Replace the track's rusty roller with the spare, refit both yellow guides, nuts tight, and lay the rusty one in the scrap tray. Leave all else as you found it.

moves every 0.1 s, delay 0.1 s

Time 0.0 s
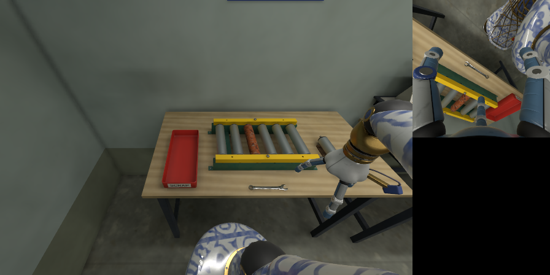C544 R590611314500600501401500485142t500418647i571541647m429541647e548536245

hold
B502496498
B508487494
B515475488
B521464482
B526455478
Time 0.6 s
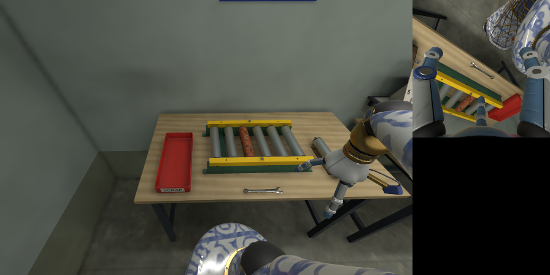C544 R590611314501600501401501485142t500418647i571541647m429541647e549536245

B529450476
B529450476
B528452477
B524459480
B519468485
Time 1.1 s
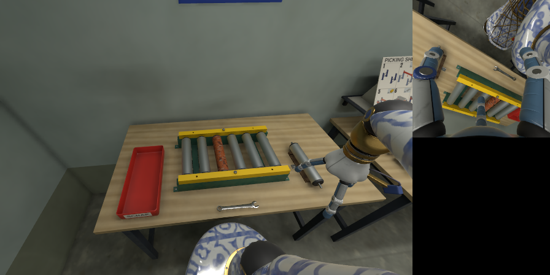C544 R589612314500600500401500485142t500418647i571541647m429541647e548536245

B512480490
hold
hold
hold
hold
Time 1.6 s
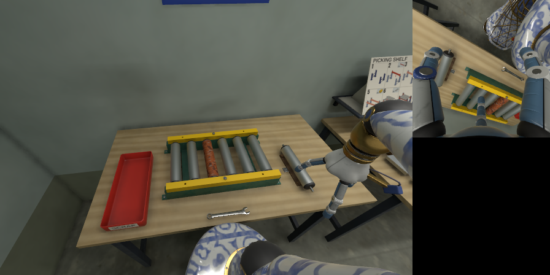C544 R590611314500600501401500485142t500418647i571541647m429541647e549536245

hold
hold
hold
R500499500
R500499500e500505499
Re500510499
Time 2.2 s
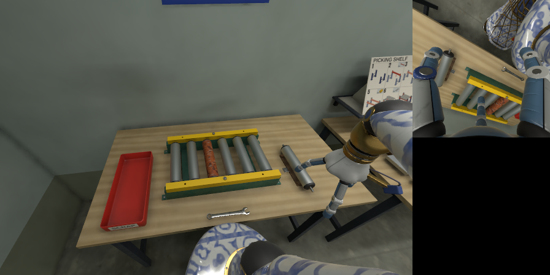C544 R590611314500600501401500485142t500418647i571541647m429541647e548536245

Re500513498
Re500514499
Re500516499
Re500518499
Re500519500
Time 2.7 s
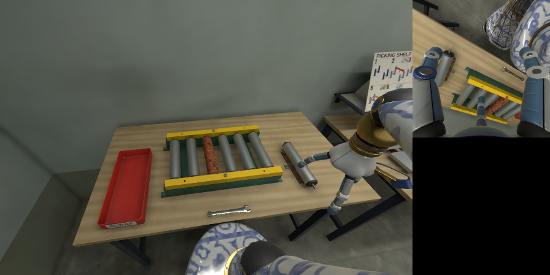C544 R590604314501600501401501485142t500418647i571541647m429541647e548538244

Re500520501
Re500520502
Re500520502
Re500520503
R500500501e499520504
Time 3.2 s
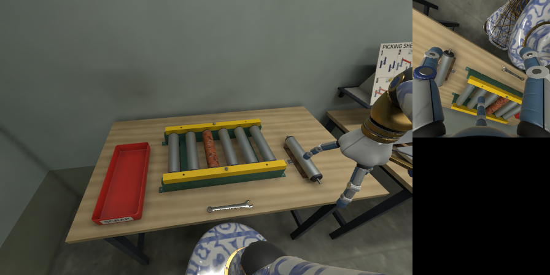C544 R590594314500600501401501486142t500418647i571541647m429541647e548537244

Re499520505
Re499518505
Re500515504
Re500512504
Re499510503
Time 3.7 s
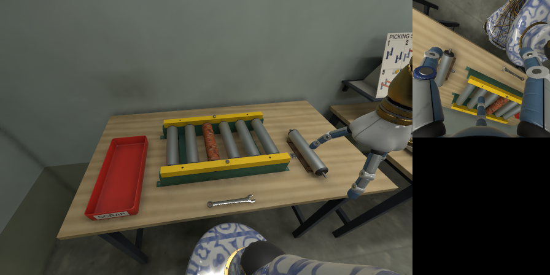C544 R590582314501600501401501485142t500418647i571541647m429541647e548537246

R500501500e499508503
Re500505502
hold
hold
hold
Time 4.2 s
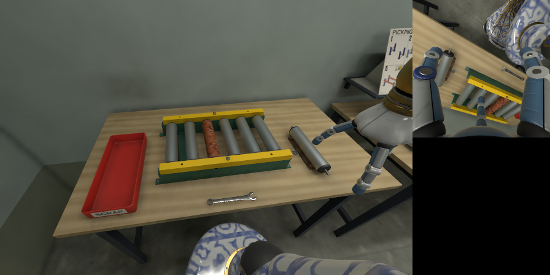C544 R590579314500600501401500485142t500418647i571541647m429541647e548536247

hold
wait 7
R490503504500503500500t500502500i498499500m502499500
R480506509500507500500t500508500i493496500m507496500
R469509513500511500500t500512500i490494500m510494500
R462511516500513500500t500511500i491495500m509495500
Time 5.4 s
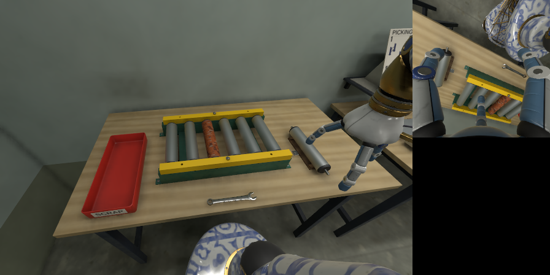C544 R582582318501600500400501495132t500426647i564537647m436537647e547536246

R457512518500514500500t500508500i491495500m509495500
R455512520500515501500t500506500i491495500m509495500
R455512520500516501500t500505500i491495500m509495500
R455513520500516501500t500505500i491495500m509495500
R454513520500516501500t500507500i491495500m509495500
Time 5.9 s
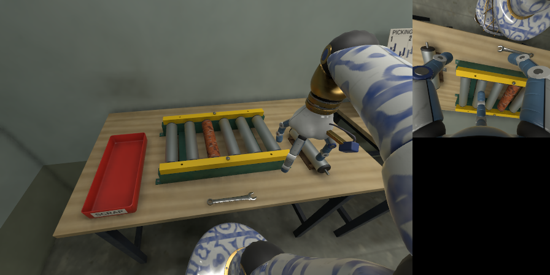C544 R558588328501600500403501523105t500437647i551530647m449529647e543535249

R454513520501516501500t500507500i491494500m509494500
R454513520501516501500t500508500i490494500m509494500
R455513519500515501500t500508499i490494496m510494496
R458512518500514501500t500508500i490494492m510494492
R463510516501513501500t500508500i490494489m510494489
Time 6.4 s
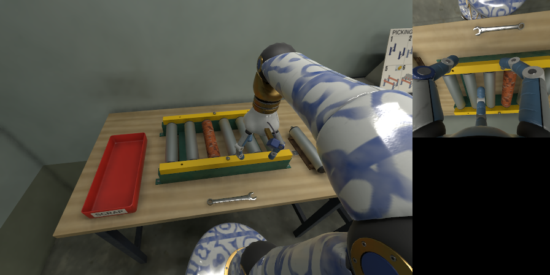C544 R534595338501600499414501550073t500449646i536520644m464520644e539533258

R471507513501510501500t500510497i490494489m511494489
R480505510501507501500t500512492i490495493m510495493
R490503505t500512489i491495496m509495496
R496501501500501501500t500512489
Rt500510493i495497499m505497499
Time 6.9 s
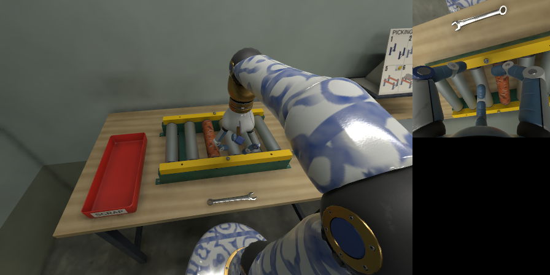C544 R524598343501600500420500560043t500465638i523513633m477513633e538533263

Rt500508497i496497500m504497500
Rt500506499i496498500m504498500
Rt500505499i497498500m503498500
R501500501t500504500
Rt500502500m501500500
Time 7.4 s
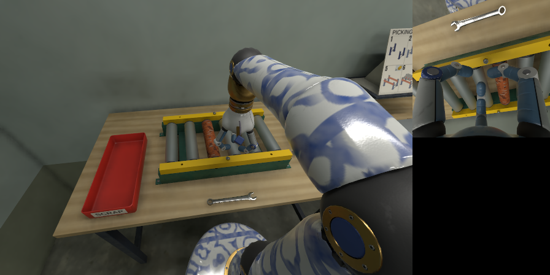C544 R524598343500600500420500560026t500477632i517510632m483510632e538533263

R501499500t500504498i496498497m504498497
Rt500502500i499500500m501500500
Rt500502499i497499499m503498499
Rt500505498i493496497m507496497
R500501500500505500500t500501500i500499500m501500500
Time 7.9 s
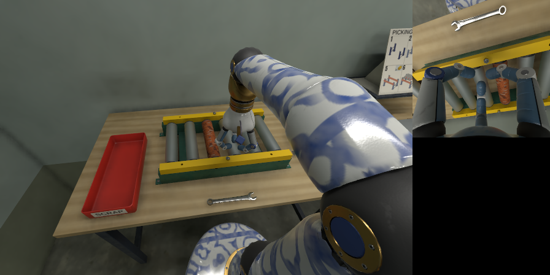C544 R525598343500600500420500560018t500480631i513508631m487508631e538533263

R500502500500514500500i503502502m497502502
R499502501500523500500t500499502i505503503
R499503501500532500500
R499504500500538500500
R499504499500541500500
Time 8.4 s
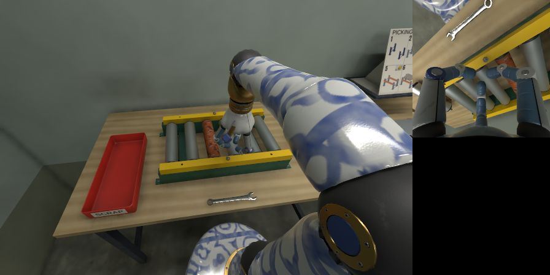C544 R524599343500600500456500590022t500481632i516509633m484510633e537533263

R499504500500542500500
R499504500500542500500
R499504500500542500500
R499504500500543499500
R499504500500543499500
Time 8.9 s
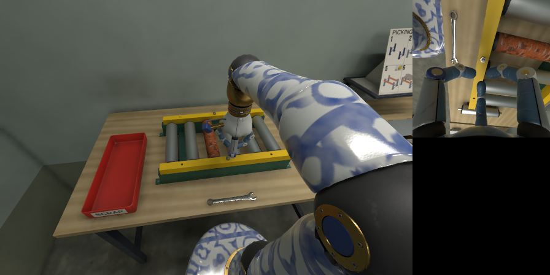C544 R524601343500600500526500597022t500481633i516509633m484510633e536533263

R500504500500542500500
R499504500500542500500
R499504501500542500500
R499504500500542500500
R499504500500543500500
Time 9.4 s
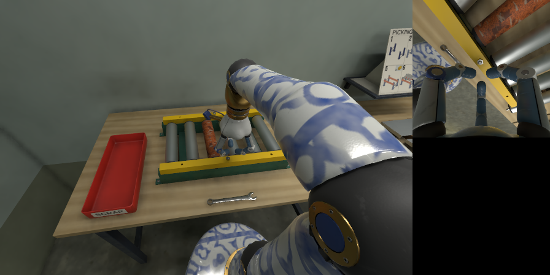C544 R523604343500600500587500549022t500481633i516509633m484510633e535533263

R499504500500542500500
R499504500500542500500
R499504500500542499500
R499504500500542499500
R500504500500541500500
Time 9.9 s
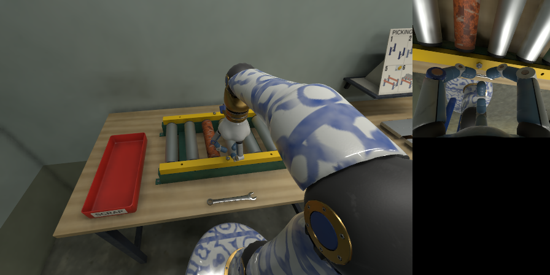C544 R523606343500600500593500464022t500481633i516509633m484510633e534533264

R499504500500538500500
R499503500500532500500
R499502500500524500500
R499501500500515500500
hold
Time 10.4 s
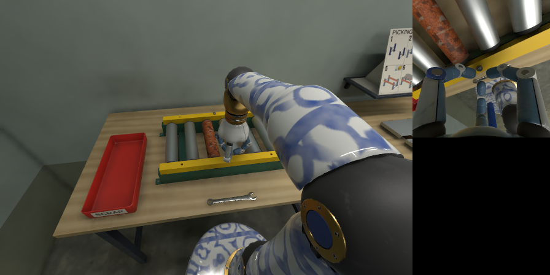C544 R522608343500600500562500422022t500481633i516509633m484510633e534533264

hold
hold
R500501500
R499503500
R499505500
R499505501
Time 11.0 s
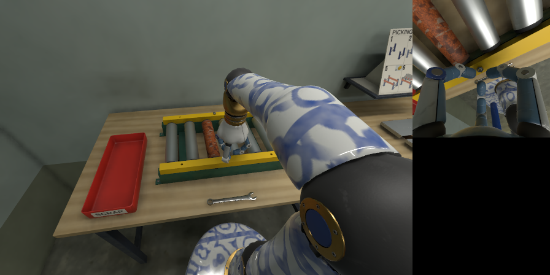C544 R522609343500600500562500421022t500481633i516509633m484510633e534533264

R499505501
R499505500500499500500
R499505499
R500505500
R500505500
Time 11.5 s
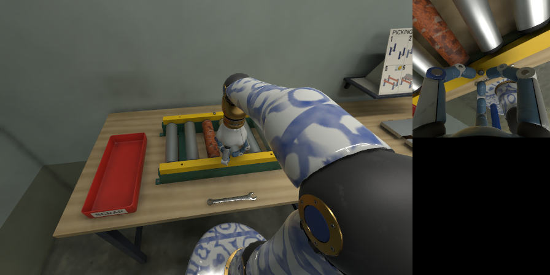C544 R521612343500600500563500422022t500481633i516509633m484510633e534533265

R500504500
R500504500
R500505500
R500505500
R500505500
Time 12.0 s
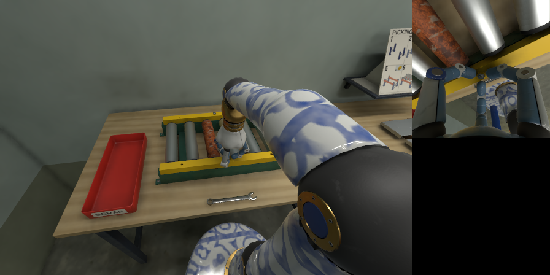C544 R521615343500600500563500422022t500481633i516509633m484510633e534533266

R500505500
R500500500
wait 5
R501499500t500502500i499499500m501499500
R501498500500499500500t500505500i496498500m504497500
R500498500500498500500t500505500
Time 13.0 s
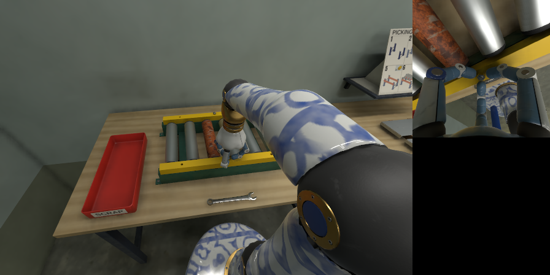C544 R521615343500600500563500422020t500482633i516509633m484509633e534533266

R500499500500496500500t500505500i496498500m504497500
R500500500500488500500t500504500i496497500m505498500
R500500500500478500500t500504500i496497500m505498500
R500500500500464500500t500499500i496497500m501500500
R501500500500451500500t500502498i497499498m504498497
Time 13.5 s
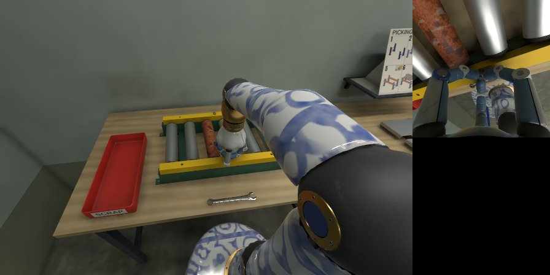C544 R521614343500600500581500441009t500488633i511506633m489506634e534532266

R501500500500445500500t500504497i495498496m506497495
R500500500500444501500i496498496m506497496
R500500500500444501500m505497497
R500500500500444501500
R500501500500445500500i495497497
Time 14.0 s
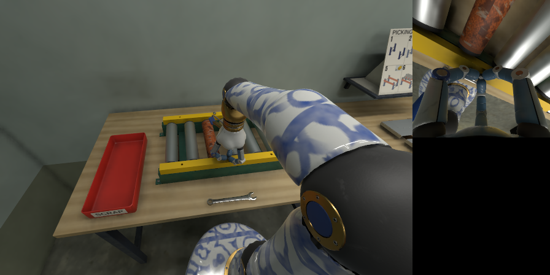C544 R521614343500600500592500538008t500487633i510505632m490506632e535532266

R500501500500445500500t500505497i494497496m505496496
R501501500500444501500
R501501500500444501500t500506496i493496495m506495495
R501501500500444500500
R501500499500444500500t500507496i492496494m507494495
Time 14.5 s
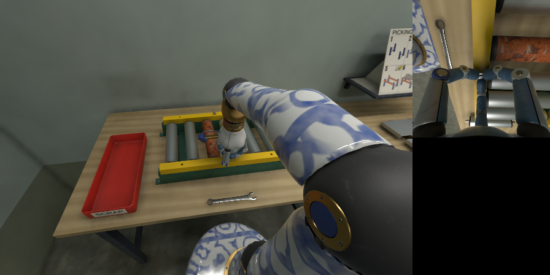C544 R521614343500600500514500599008t500488632i511505632m490506632e535532266

R501500499500444500500i491496494
R501501500500445500500t500507495i490495493m508493494
R501501500500445500500t500508495i489494492
R501501500499445500500t500508494m509492493
R501501500499444500500i488493491m510491492
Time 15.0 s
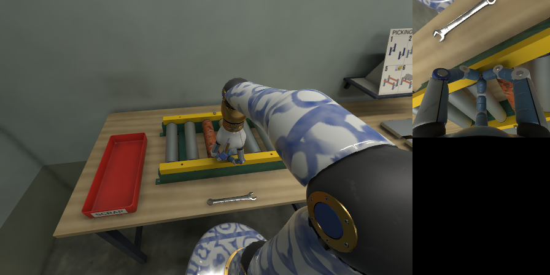C544 R521614343500600501421500562008t500488632i511506632m490507632e536532266

R501501500500444501500t500509494i487493490
R501501500500444501500t500510493m511490491
R501501500500445500500i486492489
R501501500500445500500t500510492i485492488m512489490
R501501500500444500500
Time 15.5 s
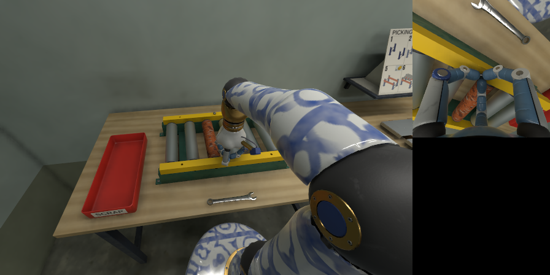C544 R521614343500600500404500472008t500488632i510506632m490507632e537532266

R501501500500444500500t500511492i484491487m513489489
R501501500500448500500t500512491i483491486m514488488
R501501500500468500500
R501501500500489500500
R501501500500498500500
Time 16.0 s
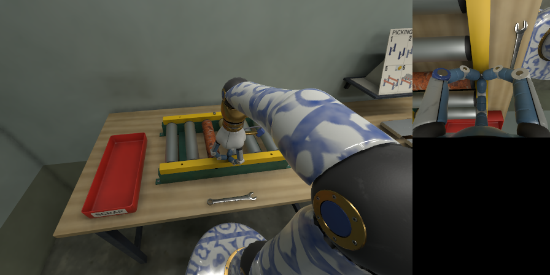C544 R521614343500600500462500407008t500488632i510506632m490507632e537532266

Rt500513490i483490485m514488487
hold
R500500500500500500500
hold
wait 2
R501500500500502500500t500511492i485492488m512490490
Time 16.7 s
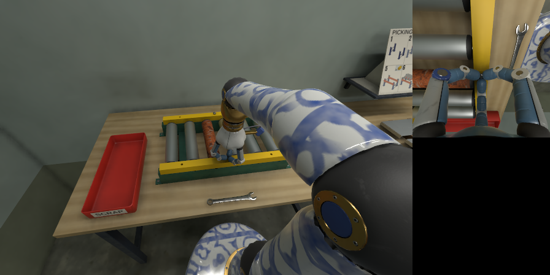C544 R521614343500600500464500407008t500488632i510506632m490506632e537533266

R501501500500503500500t500505497i493496495m505495496
Rt500499500i501500500m500500501
R501501500500504500500i501501500m499501500
R501501500500512500500t500498500i502501500m498501500
R501501500500522500500t500497500i503502500m497501500
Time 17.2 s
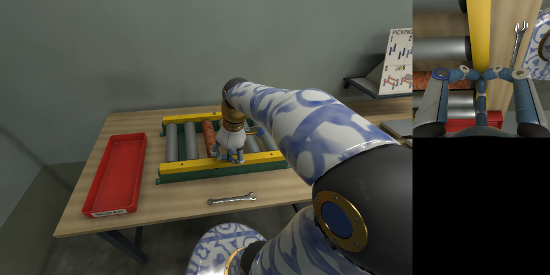C544 R521614343500600500458500409009t500488632i511506632m490507632e537532266

R500501500500537500500t500495500i504502500m495502500
R500500500500549500500i504502500m495502500
R500500500499554499500
R500500500499556499500
R500500501500556500500
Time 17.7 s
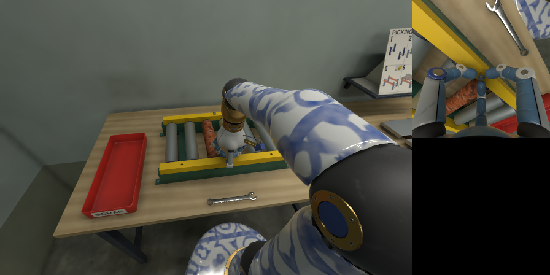C544 R521614343500600500403500477020t500483632i516508632m484510632e537532266

R500500500501556500500
R500500500500555500500m500499500
R500500500500555500500
R500500500500556500500
R500500500500556500500
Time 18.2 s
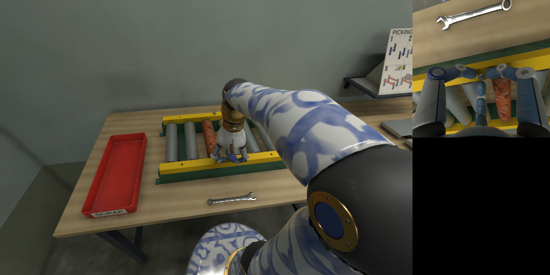C544 R521615343500600500432500573020t500482632i516509632m484509632e536532266

R500500500500556500500
R500500500500556500500
R500500500500555500500
R500500500500555500500
R500500500500556500500
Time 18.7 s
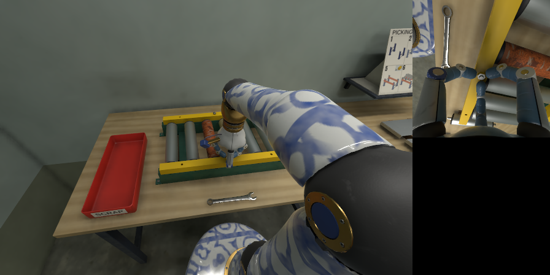C544 R521615343500600500519500598020t500482632i516509632m484509632e535532265

R500500500500556500500
R500500500500555500500
R501500500500555500500
R501500500500556500500
R500499500500556499500
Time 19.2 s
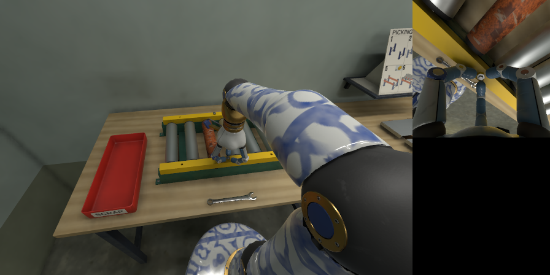C544 R521615343500600500597500523020t500482632i516509632m484509632e534532265

R500499500500556499500
R500500500500555500500
R500500500500555500500
R500500500500552500500
R500500500500533500500
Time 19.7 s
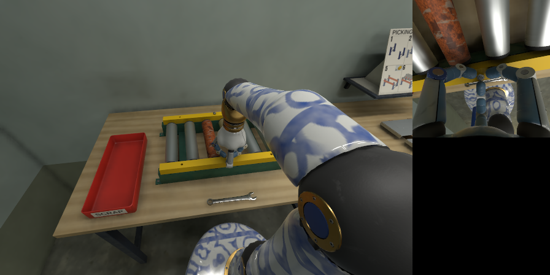C544 R521615343500600500570500429020t500482632i516509632m484509632e534533265

hold
hold
R500500500500500500500
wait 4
R499500499
hold
hold
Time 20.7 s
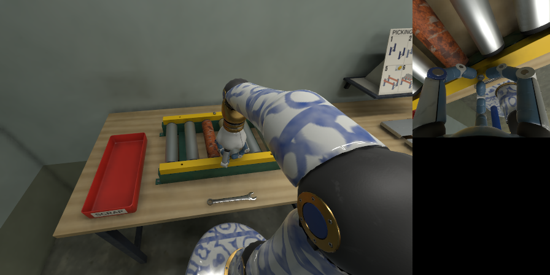C544 R521615343500600500562500422020t500482632i516509632m484509632e534533265

hold
R500499500500499500500t500505500i496498500m504498500
R500499500500498500500
R500500500500498500500i496498500m504498500
R500500500500497500500t500504500i496498500m504498500
R500500500500489500500t500499500i496498500m504498500
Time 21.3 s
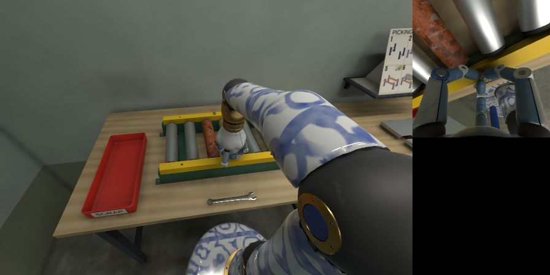C544 R521615343500600500564500424012t500487632i512507632m488507632e534533265

R500500500500478500500i499500500m504498500
R500500500500463500500t500502498i497498497m503499498
R500500500500451500500t500509495i491494492m509496493
R500500500500445500500t500513492i485491487m515492487
R500500500500444500500t500513492i483490486m516491486
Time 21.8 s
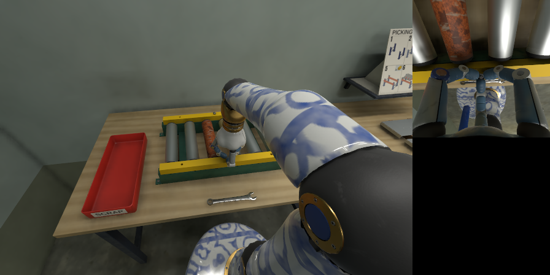C544 R521614343500600500597500476008t500488632i511506632m490506632e534533265

R501500501500444501500i482491485m515490486
R500500501500445501500
R500500501500445500500
R500500501500444500500
R500500501500444500500
